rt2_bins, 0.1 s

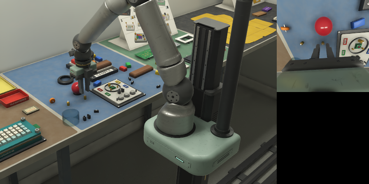R 163 -418 48, 0 0 -100, -100 -1 0, 21. Base. Camera 1028 763 883, -62 -61 -50, -71 70 3

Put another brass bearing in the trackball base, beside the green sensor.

0 128 129 124 128 128 126 197 128 128 128
